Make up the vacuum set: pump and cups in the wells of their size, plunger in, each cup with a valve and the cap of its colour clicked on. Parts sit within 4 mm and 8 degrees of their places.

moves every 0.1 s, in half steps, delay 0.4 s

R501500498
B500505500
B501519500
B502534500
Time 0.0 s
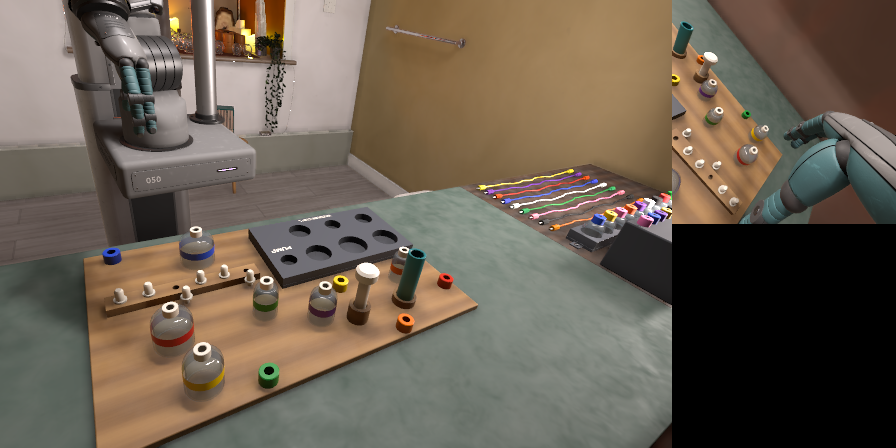C530 R440538371500600500561500421081t513490603i518589604m503590605e388476459

B503545500
B503545500
B502537500
B501521500
hold
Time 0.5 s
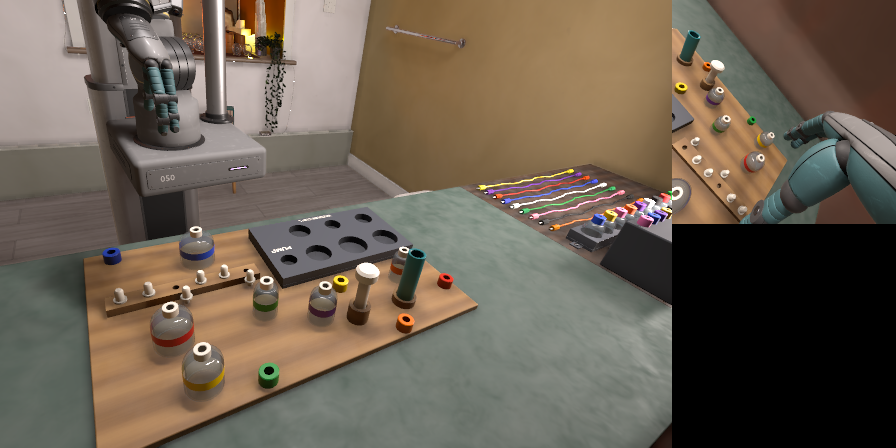C530 R448538377500600500561500421081t513490603i518589604m503590605e394476464

hold
hold
hold
hold
hold
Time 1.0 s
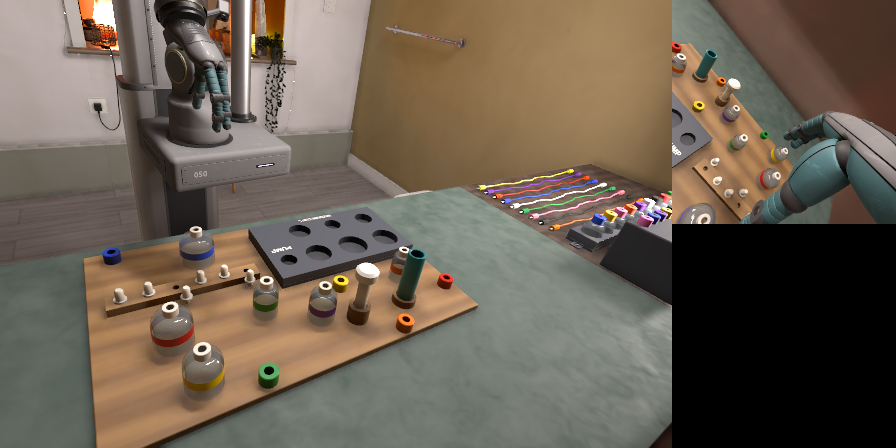C530 R459538384500600500561500421081t513490603i518589604m503590605e407476472

R505500497
R526502494500498500500t500506501i500494501m500494500
R554508491500496500500t500511501i500489501m500488500
R586520487500492500500t500511501i500488501m500488500
R614534484500490500500t500512500i500489500m500488500
R629544482500490500500t500511500i500489500m500488500
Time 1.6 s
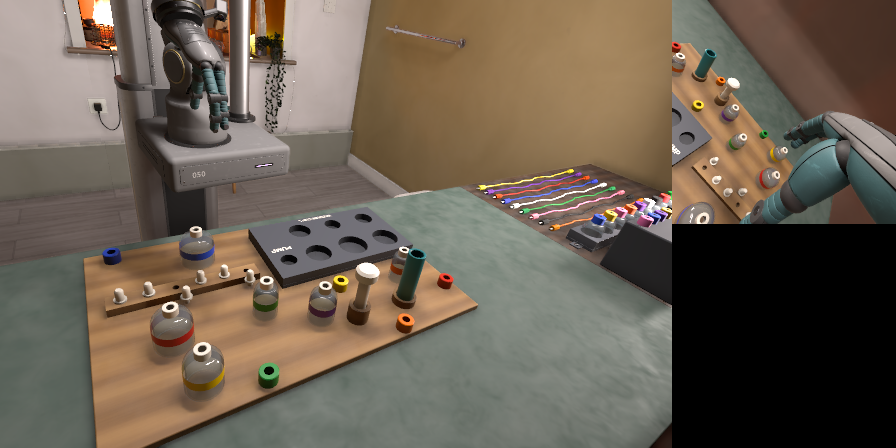C530 R459538384500600500561500421081t513490603i518589604m503590605e407476472

R637550480500490500500t500512500i500489500m500488500
R639554481500488500500t500505500i500498500m500498500
R639556481500488500500t501516498i500491499m500495499
R639558481499488498500t500502500i500497500m500497500
R639560481499488498500t500507499i500493499m500495499
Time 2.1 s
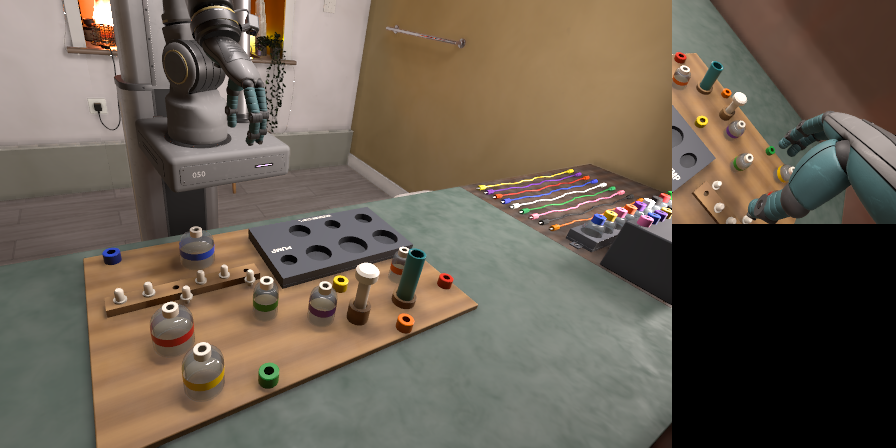C530 R475542382500600500565500424056t513505605i518573606m503574605e417473465

R637564480499490498500t501518496i500486498m500491499
R637564480501490498500t500498500i500501500m500499500
R635566481501490498500m500501501
R635566481501488498500m500504501
R633568483501488498500
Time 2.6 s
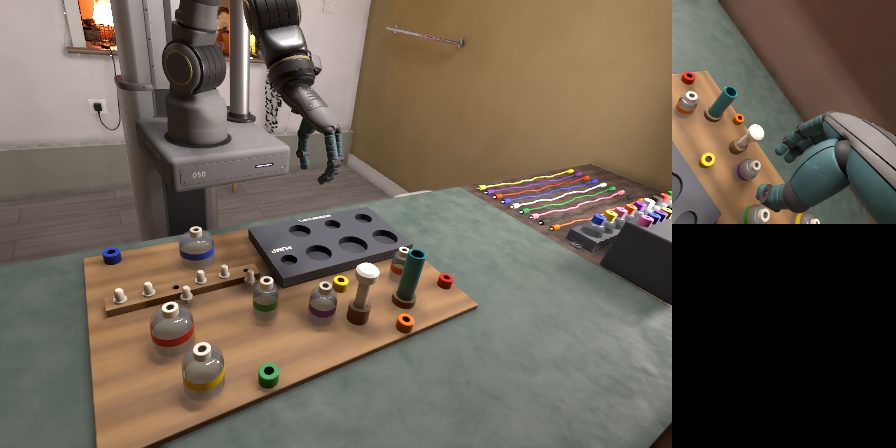C530 R502553378499600500571500429036t513516604i518564605m503565605e442475455

R626568483501488498500
R607564485
R582554488499494498500
R551536493
hold
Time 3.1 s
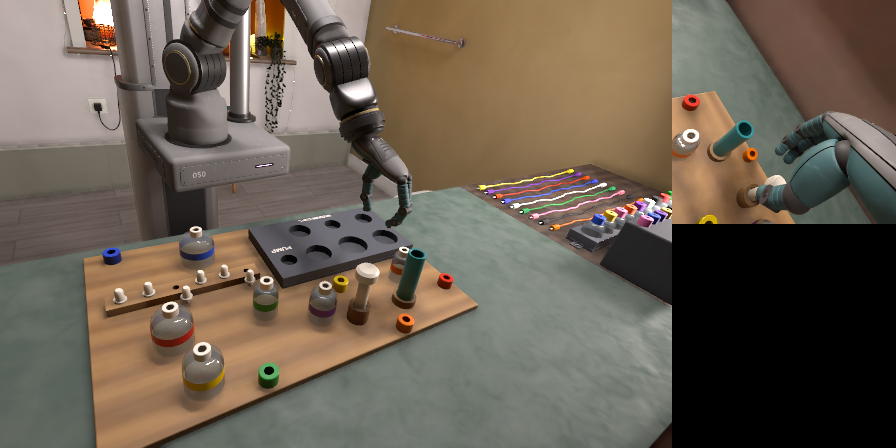C530 R528565375499600500576501435037t513515604i518564605m503564605e463487446

hold
hold
hold
hold
hold
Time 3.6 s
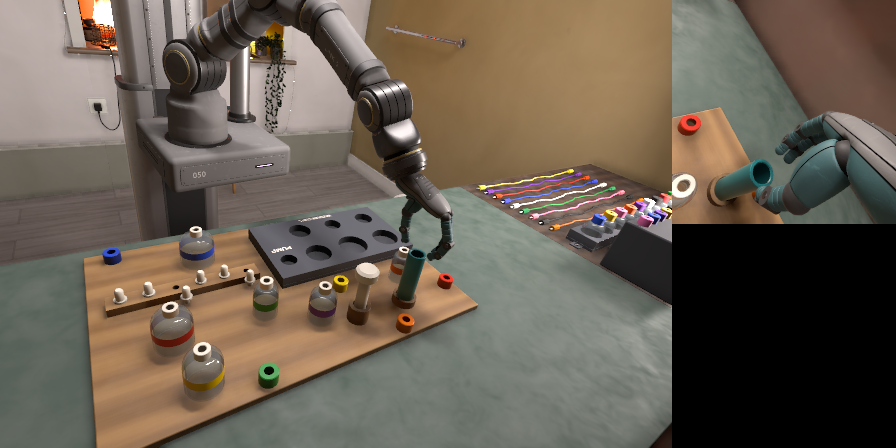C530 R544575373500600500578500438038t513514604i518564605m503565605e473498441

hold
R497498497
hold
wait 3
R498514501
R497528505
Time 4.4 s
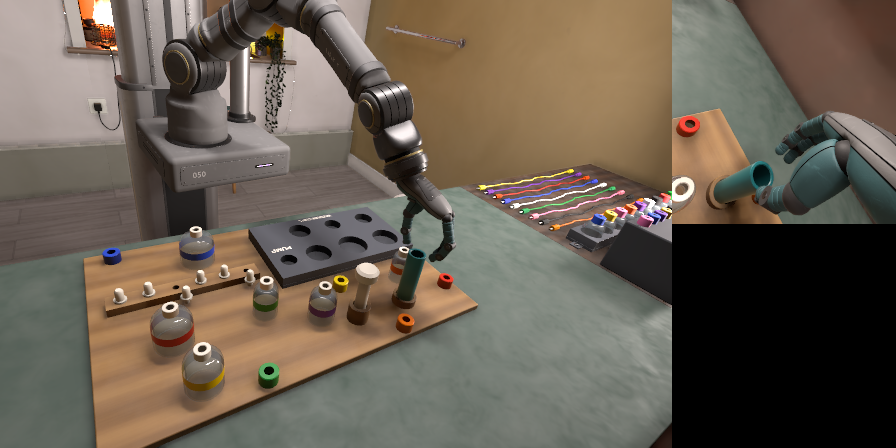C530 R544575373500600500578500438038t513514604i518564605m503565605e474499441

R497536505
R499534504
R499524502
hold
hold
hold
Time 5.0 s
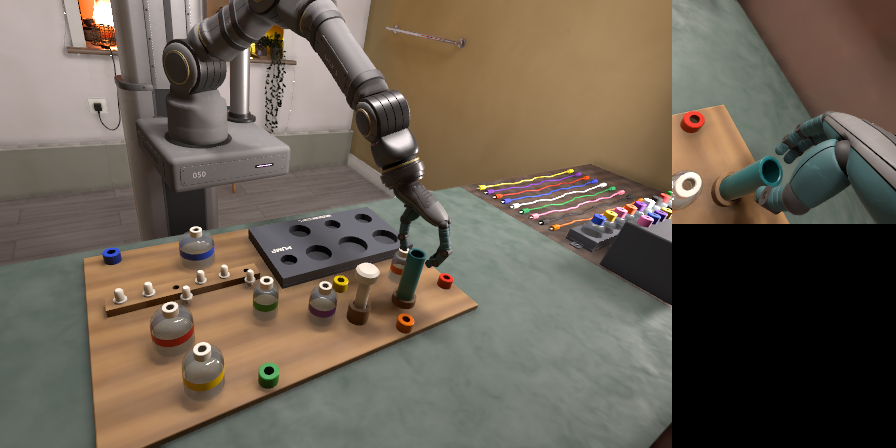C530 R544579373500600500578500438038t513514604i518564605m503565605e474499441

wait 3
Rt500506500i500495500m500494500
Rt500511500i500489500m500489500
Rt500503500i500498500m500499500
Rt500509499i500495499m500498499
Rt501515496i500491497m500497498
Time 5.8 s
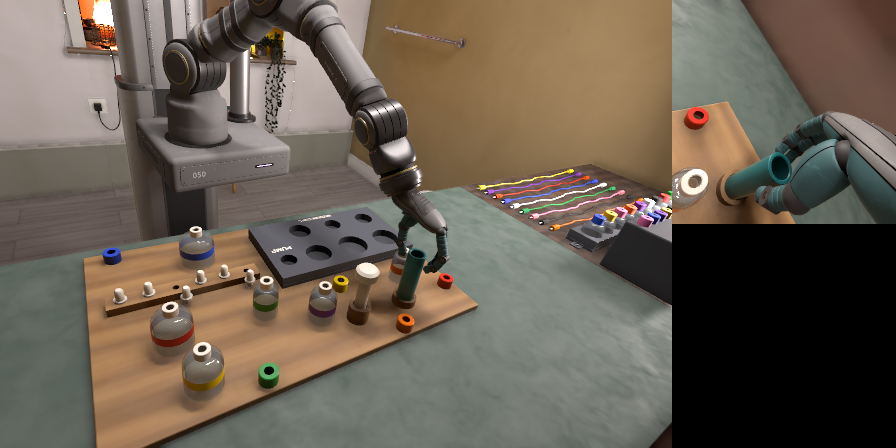C530 R544581374500600500578500438038t513514604i518564605m503565605e474500440

Rt502519495i499488497m500494498
R498486499t502516495i499488497
R498464499t502516495i499486497m500495499
R481448503500498500500
R449442512500494500500i500486496
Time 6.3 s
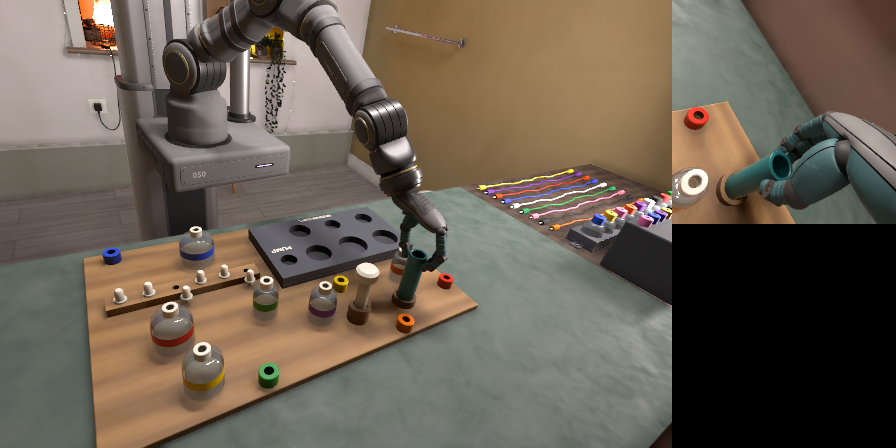C530 R544581374500600500578500438024t513522604i518559605m503559605e474500440

R414448519500492500500
R390460525502490501500
R377474528502488501500
R372484531502486501500e407436515
R370492532499486502500
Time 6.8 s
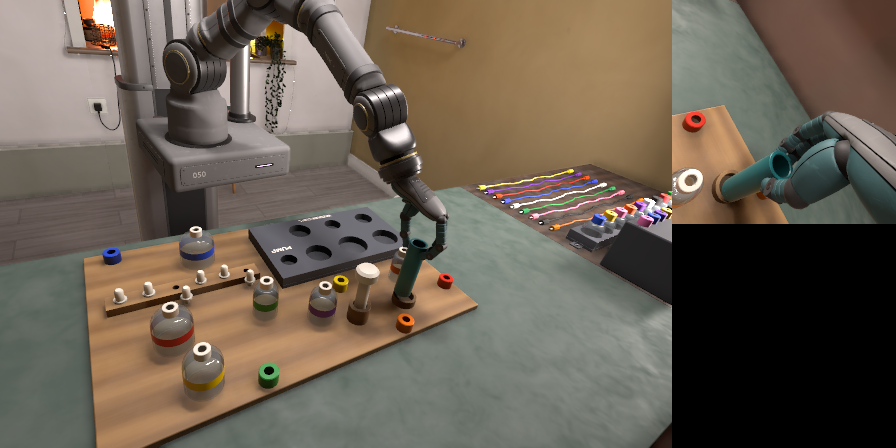C530 R542575374500600500579500439022t513523604i518558606m503557605e472496441

R367498534499486502500
R368504532501488502500
R372508531502488501500
R388516527502490501500
R412522520500492500500
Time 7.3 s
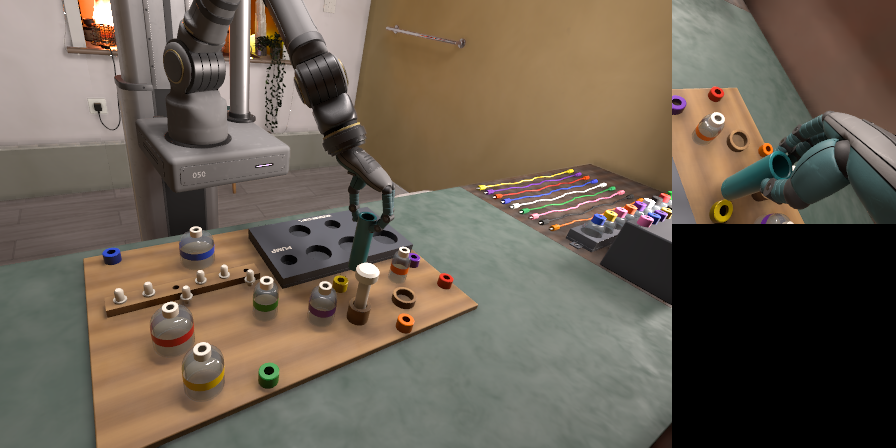C530 R519570379500600500583500445022t513523604i518558605m503557605e454482444

R443524514
hold
R487510503502498501500
hold
hold
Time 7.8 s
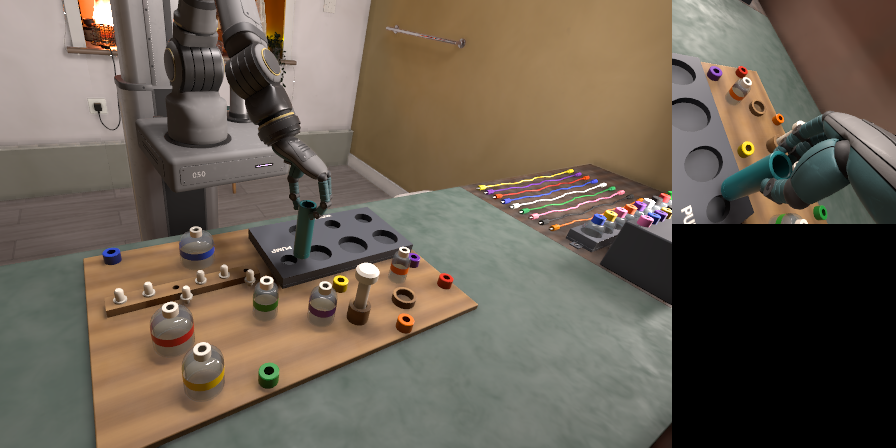C530 R496572385500600500587500451022t513523604i518558605m503557605e440476448

hold
hold
hold
hold
hold
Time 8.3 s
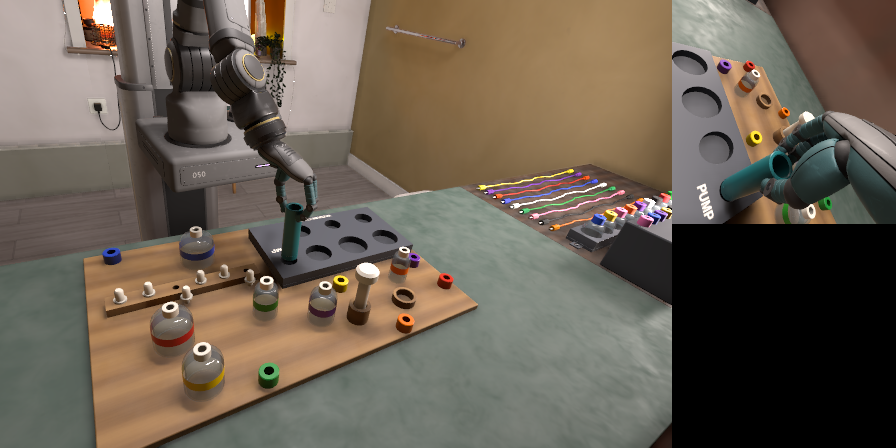C530 R492574386500600500588500452022t513523604i518558605m503557605e439476448

R500500500
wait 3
R499502498499500498500
R497506497497500495500
R497510497
R496512499
R498514499t503517495
R500514500
R500516500
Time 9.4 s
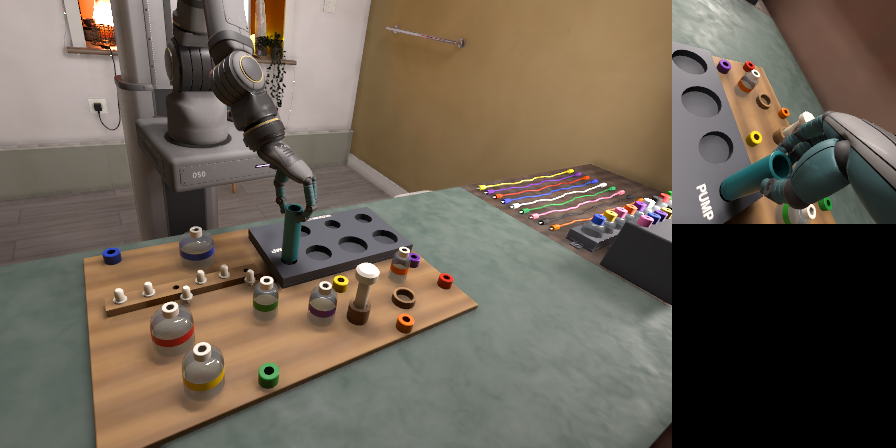C530 R492575386501600500588499452022t513523604i518558605m503557605e439476447

R500516500
R498516499
R501514498
hold
R501504498
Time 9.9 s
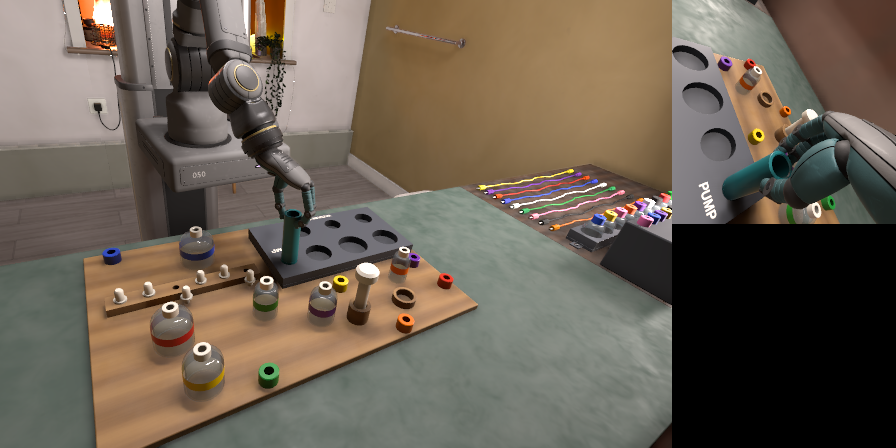C530 R492578386502600499588498452022t513523604i518558605m503556605e439477446

hold
hold
Rt502516496i499489497
R500500500500502500500t501507498i499495499m500498499
Rt500499500i500501500m500501500
Rt500499500
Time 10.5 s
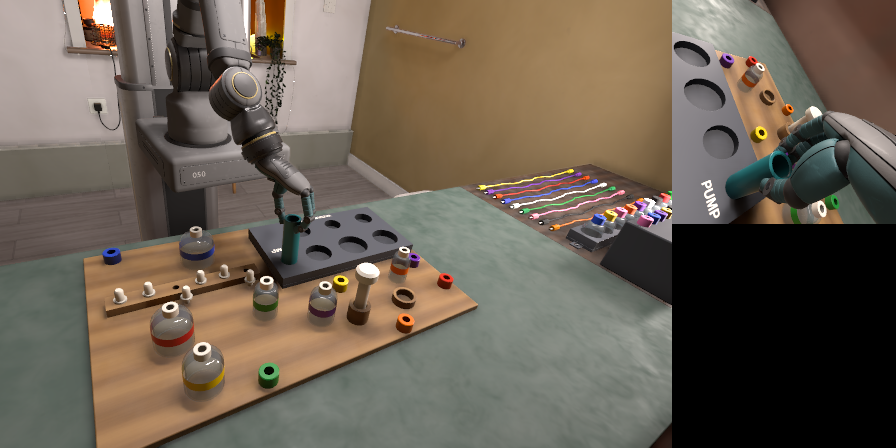C530 R492580386502600499588498452022t513523604i518558605m503556605e440477444

R501500498500502500500t500498500i500502500m500502500
R501500498500504500500t500498500i500502500m500502500
Rt500496500i500504500m500504500
R500496500t500494500i500505500m500506500
R498476499i500503500
R496456493500502500500
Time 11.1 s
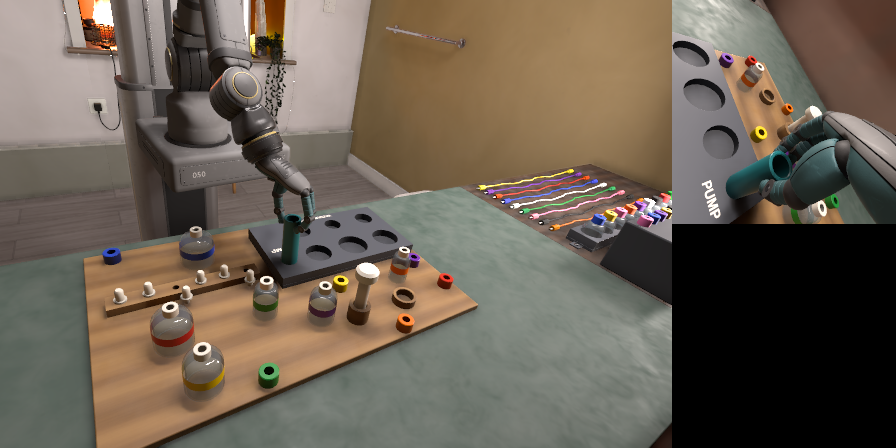C530 R492580386502600499588498452026t513521604i518560605m503558605e440477444

R476456465500508500500
R454470432500518500500
R432490406501524502500
R423504391501528502500
R420514388501528502500
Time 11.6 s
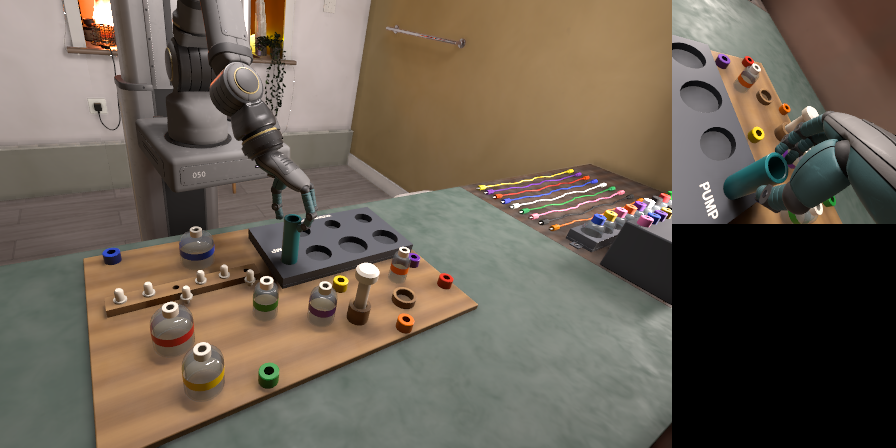C530 R492577386502600499587498450037t513515604i518564605m503564605e439476446

R420520386500530500500
R418524386499530502500
R420528388499530502500
R421532391499528502500
R426536396499526502500
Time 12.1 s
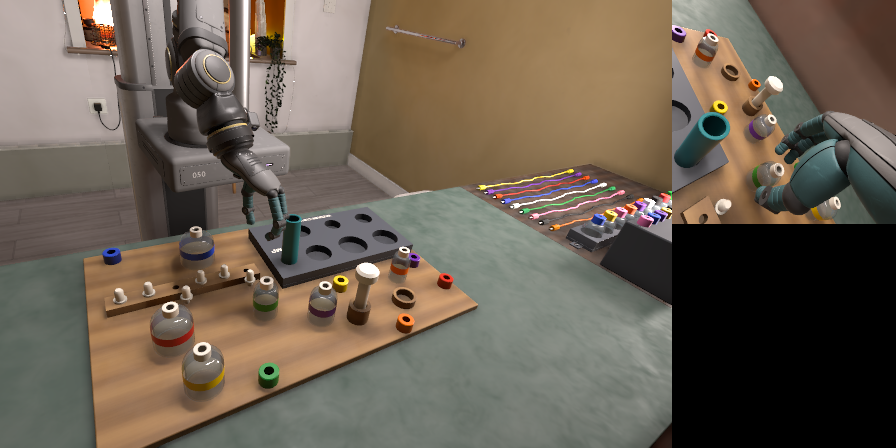C530 R480574370501600500579499438037t513514604i518564605m503564605e439478441

R438536414500522500500
R453536434500516500500
R471524459500510500500e506528470
R485514479
hold
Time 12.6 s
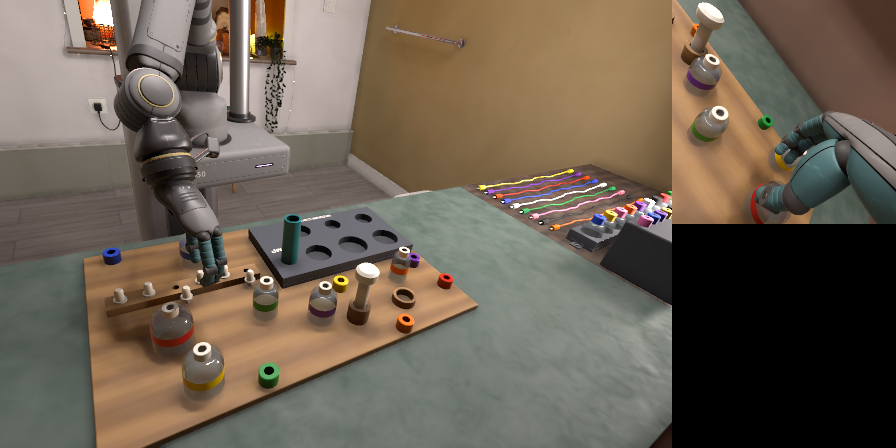C530 R465580348500600500565500424037t513514604i518564605m503564605e440486428

R499502498
hold
hold
R498508499
R498518501
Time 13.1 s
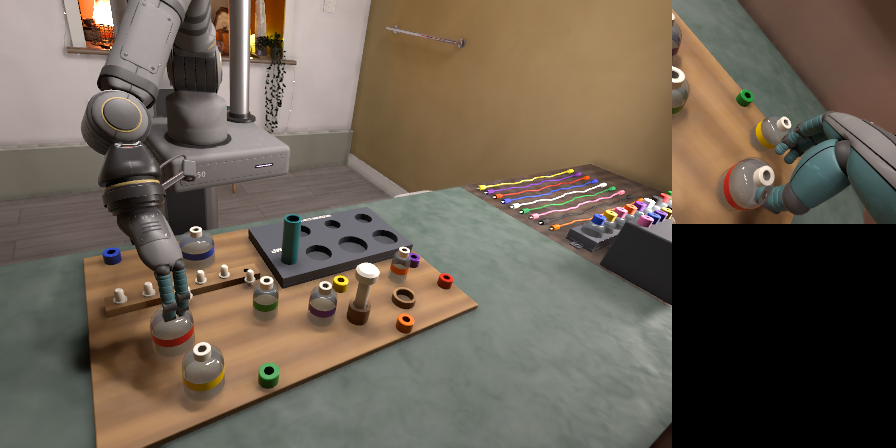C530 R459585339500600500560500420037t513514604i518564605m503564605e441491421

R498524501
R500522500
R500516500
hold
hold
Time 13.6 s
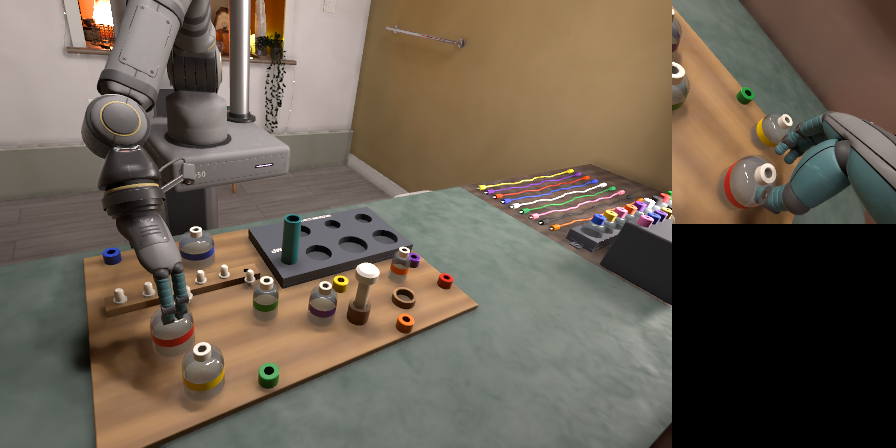C530 R458586339500600500559500420037t513514604i518564605m503564605e441492421

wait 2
Rt500506500i500494500m500495500
Rt500512500i500489500m500490500
Rt500512500i500488500m500489501
Rt500511500i500489500m500489500
Rt500502499i499497499m501500500
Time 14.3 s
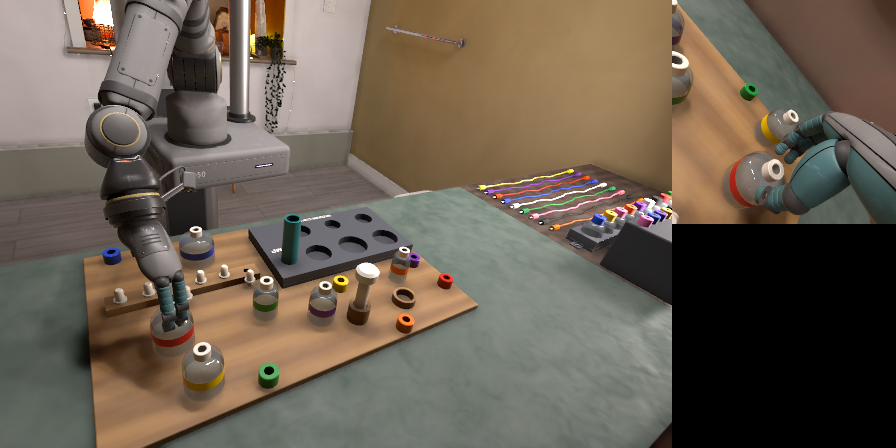C530 R458589339500600500559500420037t513514604i518564605m503564605e440493420

Rt501507498i499494498m500499499
Rt502514495i499490496m500499498
Rt502517494i499489496m500496498
R502486501t502517494i499487495m500495498
R504462501
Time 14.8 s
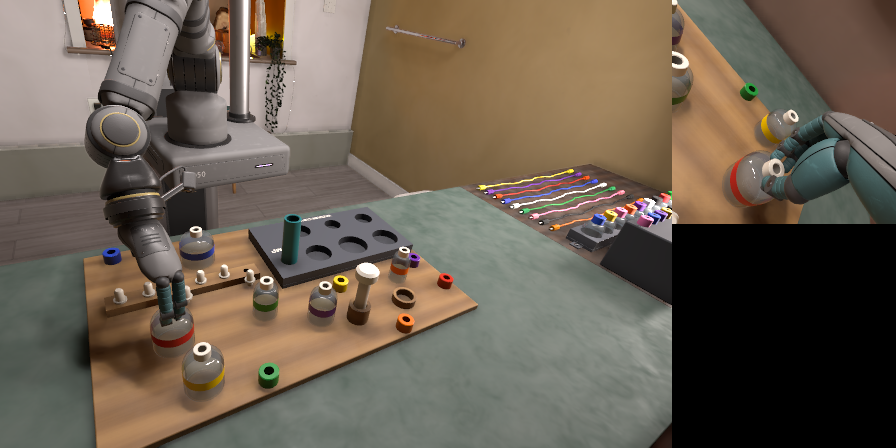C530 R458589339500600500560500420015t513525605i518553606m503552605e440493420

R516434508500496500500t502515495
R538414522500490500500t501510497i500490497m500499500
R564410539500484500500
R586420558500476500500
R600438567500472500500
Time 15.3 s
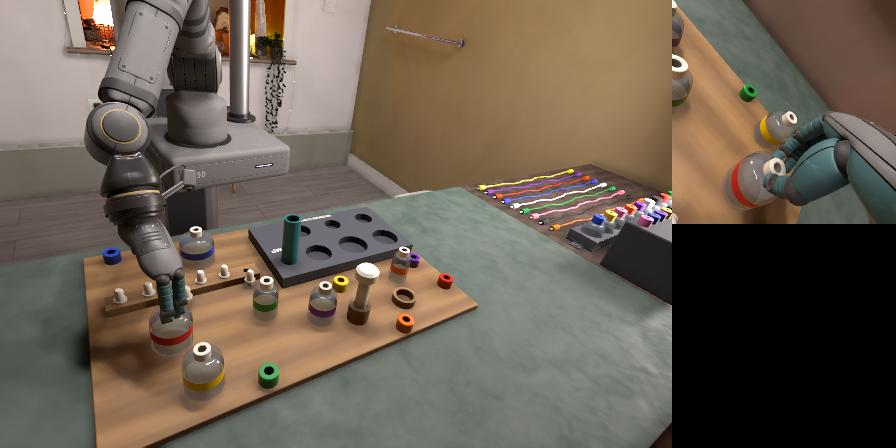C530 R459587339500600500559500420012t513528603i517553605m503551604e440492420

R610456578500468500500
R613472581500468500500
R614482586502466501500
R613492589502466501500
R612498593502466501500
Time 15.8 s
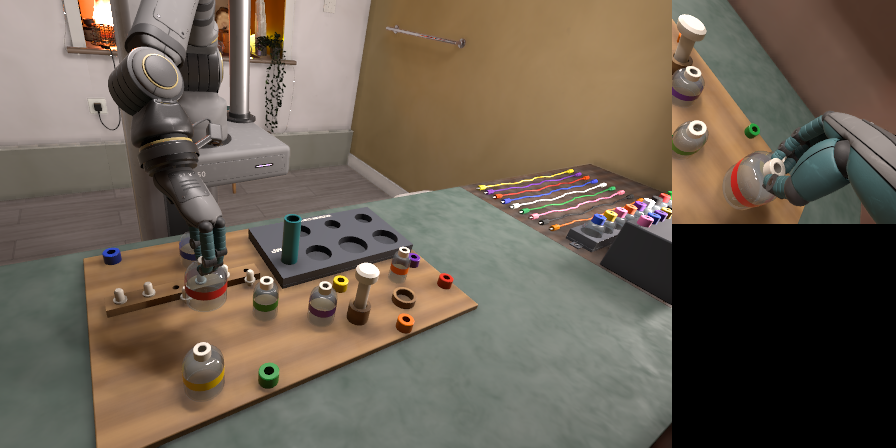C530 R471572347500600500568500427012t512527604i517553605m503551604e443485431

R610504595500466500500
R607508596500466500500
R604512600500466500500
R603514603500466500500e526500519
R601518605501466498500e528504518
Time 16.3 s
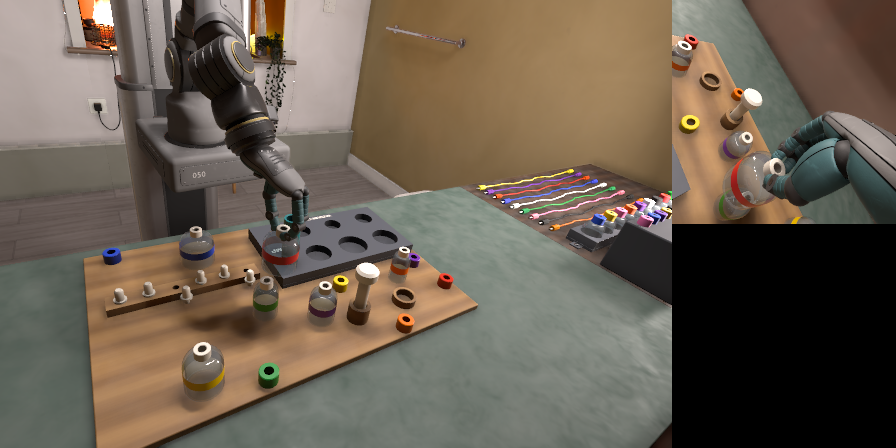C530 R493568364500600500583500444012t512527604i517553605m503551604e445481439

R596522606501466498500
R592524607501466498500
R590526608500466500500
R587530610502466501500
R583534609502468501500
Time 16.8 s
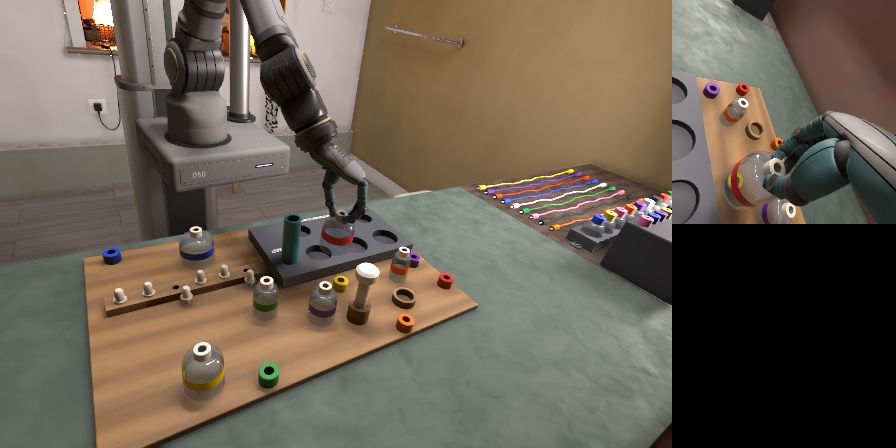C530 R513570383499600499593500464012t512527604i517553605m503551604e449480443

R574536598500472500500
R556538579501478498500
R538532553501484498500
R519520530
hold
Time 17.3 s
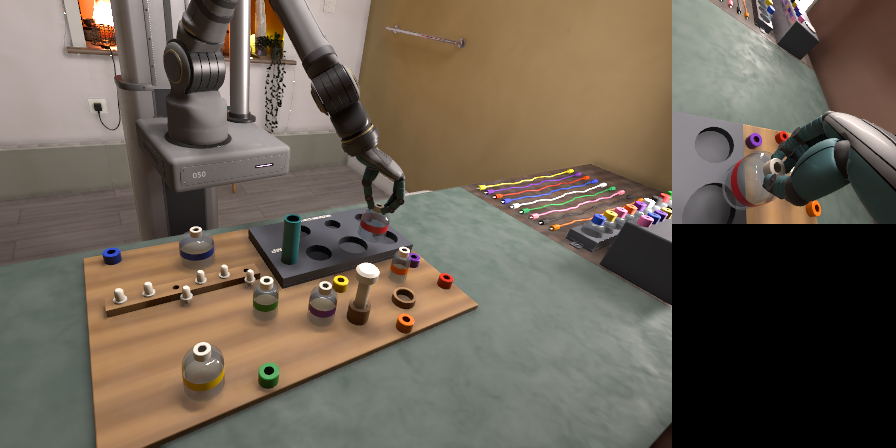C530 R531576405499600500599501486012t512527604i517553605m503551604e456483445

hold
hold
hold
R499502498502500499500
R497504497503500495500
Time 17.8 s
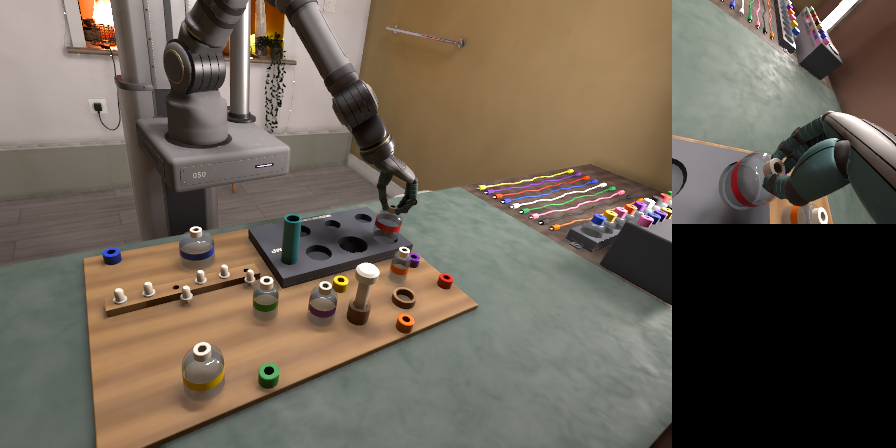C530 R539582415500600500600500497012t512527604i517553605m503551604e460485444

R497506497
R497510497503500495500
R497512497
R499514498
R499514498
R498514499
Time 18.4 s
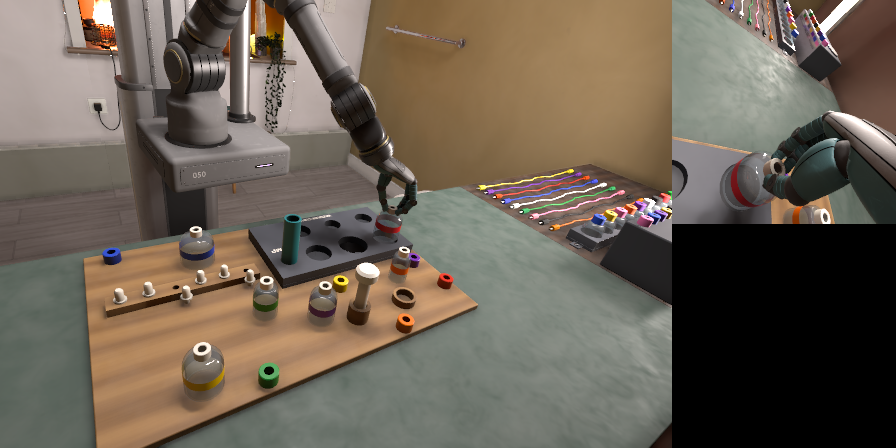C530 R539582415502600501600498497012t512527604i517553605m503551604e459486442

R498516499
R498516499
hold
hold
hold
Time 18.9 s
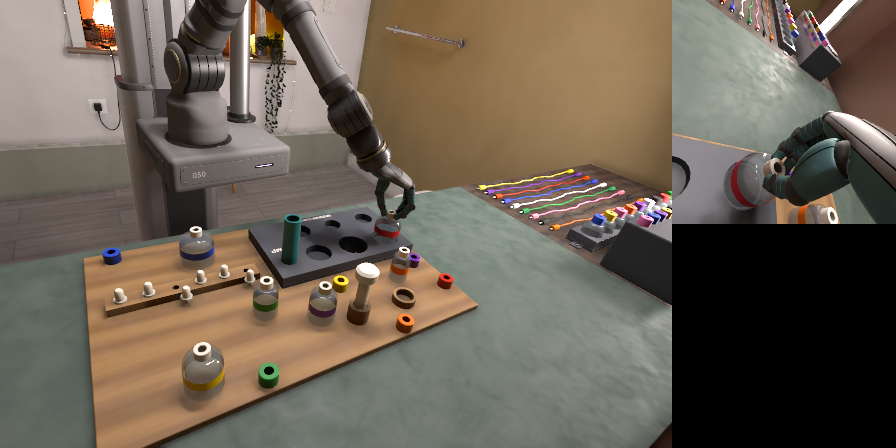C530 R539585415503600502600497497012t512527604i517553605m503551604e459487440

hold
Rt501506498i500494498
R501500498500502500500t500501500i500498500m500499500
Rt500499500i500501500m500501500
R500500500500504500500t500499500i500502500m500502500
Rt500498500i500502500m500503500
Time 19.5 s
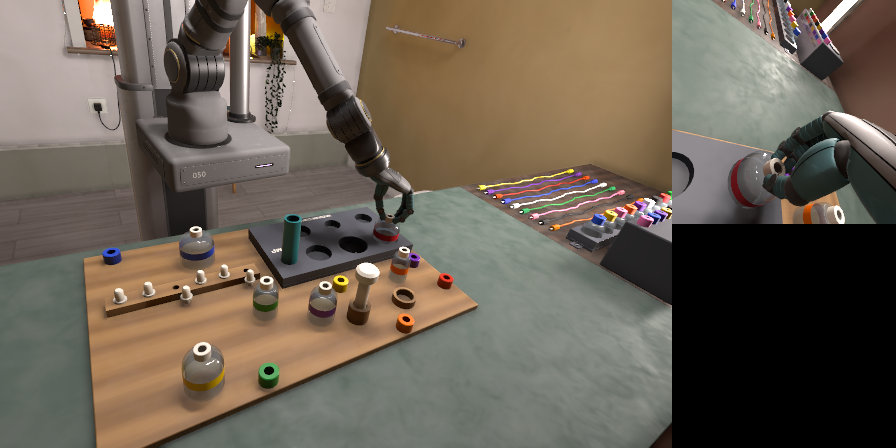C530 R539587415503600502600497497012t512527604i517553605m503551604e460488438

Rt500498500i500503500m500503500
R498500499500502500500t500495500i500505500m500505500
R499494498m500505501
R499474498t501496501
R501452490m500503501
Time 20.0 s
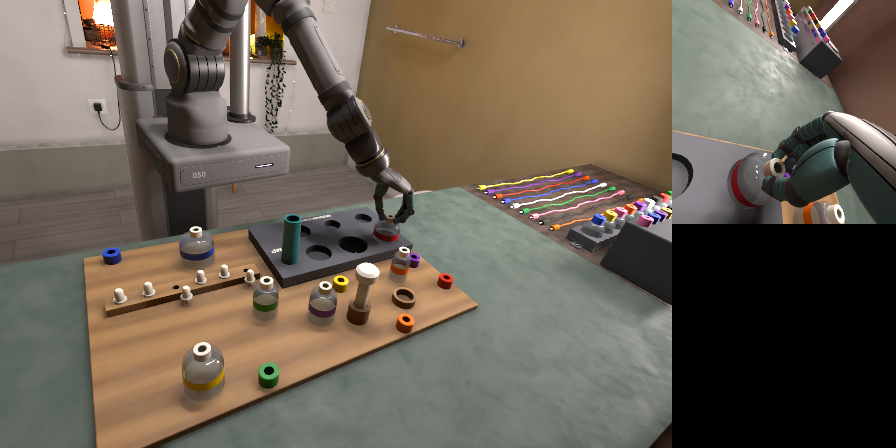C530 R539587415503600502600497495016t512525604i518555605m503553604e460488438

R508448454499506502500t501498500
R514462413499514504500t500499500
R519488381498520506500
R521510371497520505500e548548473
R517526389497518503500
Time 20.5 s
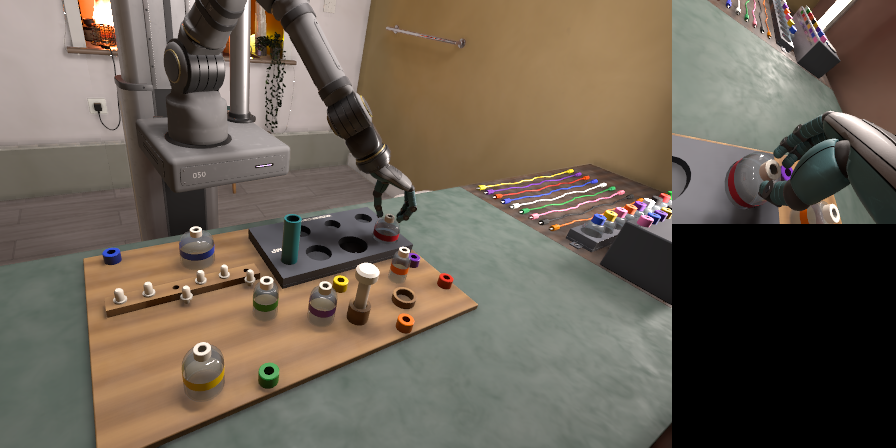C530 R539584415503600502600497495027t513520605i518560605m503559605e459487440

R512534414497512503500
R505528448498508501500
R503516472
hold
hold
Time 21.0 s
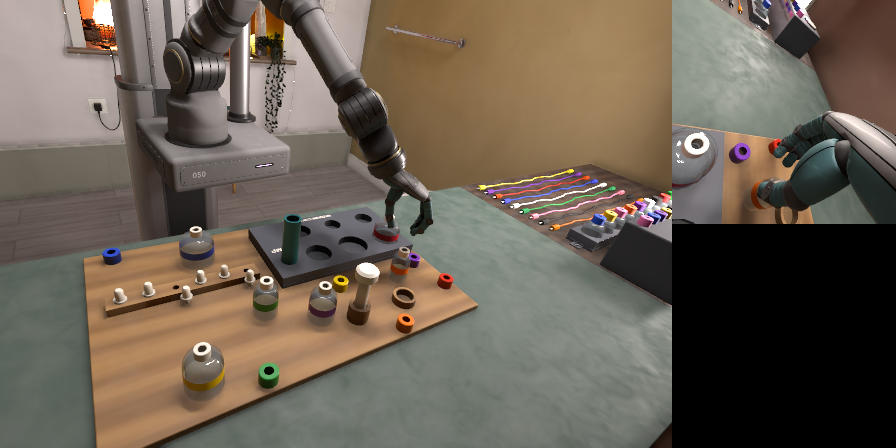C530 R542582396500600501599500484028t513519605i518560605m503560605e465492438

hold
hold
R498508499
R498514501
R498520501
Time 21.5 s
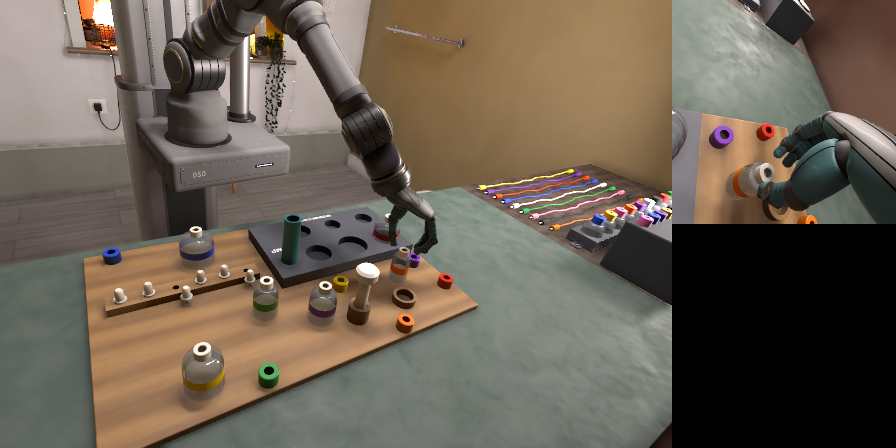C530 R543585389500600500598500481028t513519605i518560605m503560605e468496435

R500518500
R500512500
R500506500
hold
hold
hold
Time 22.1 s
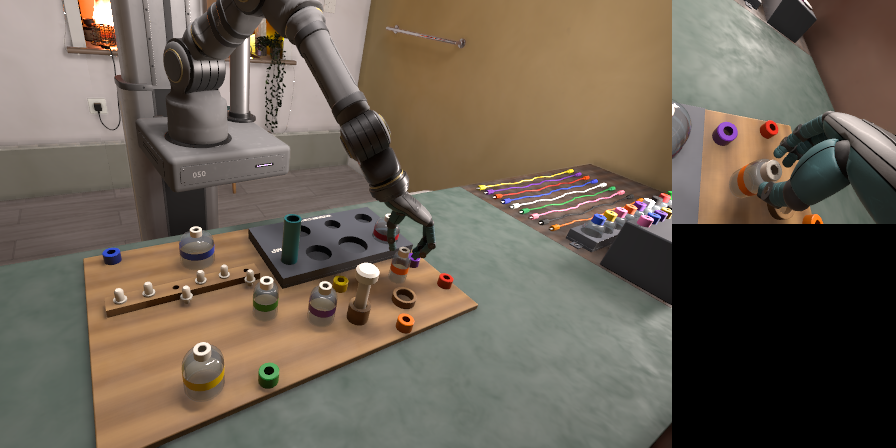C530 R543588389499600500598501481028t513519605i518560605m503560605e468497435

Rt500506500i500494500m500494500
Rt500511500i500489500m500489500
Rt500505499i500497499m501498499
Rt500501500i500498500m501499500
Rt500499500i500499500m500496500
Rt501506499i500494499m500496500
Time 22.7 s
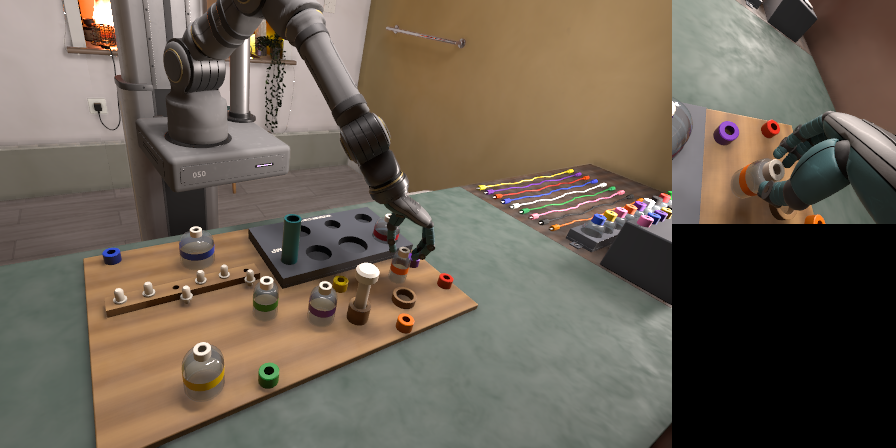C530 R543589389500600500598500481024t513521605i518557606m503557605e469498434

Rt501514496i499489497m500494498
Rt502520493i499487495m500495497
R496488501
R492468506500498500500i500486495
R476448523500496500500
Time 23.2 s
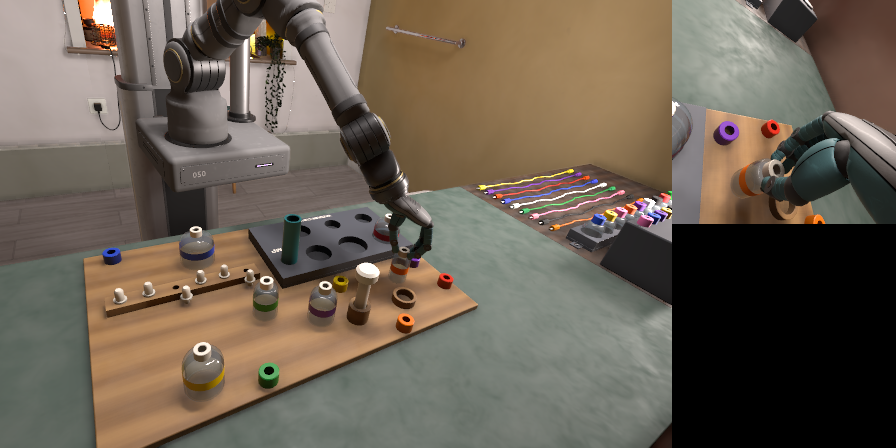C530 R543589389500600500598500481014t513525604i518552605m503551605e469498434

R455440546500490500500
R433444567500486500500
R416456584500482500500
R408470592502482501500
R404484597502480501500
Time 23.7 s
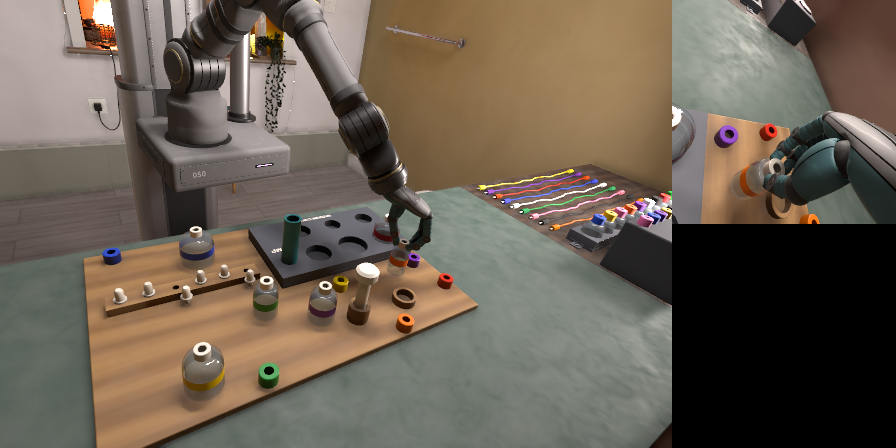C530 R541584391500600500598500482011t512528604i519552605m503550604e467495436

R403496597502480501500
R405508593500480500500
R416518584500482500500
R433528565502486501500
R456528542
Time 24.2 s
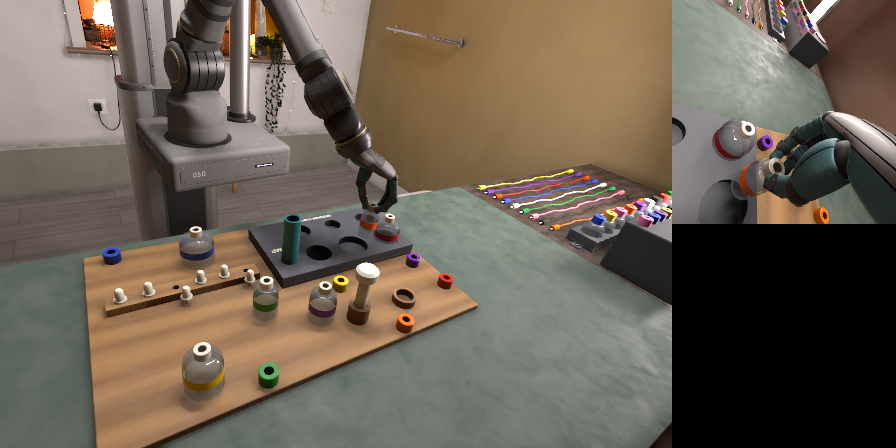C530 R525577407500600500600500493010t512528604i519552605m503550604e453482443

R476520523t504515495i498487495m501497499
Rt503511497i498489497m501498500
hold
Ri498489496
hold
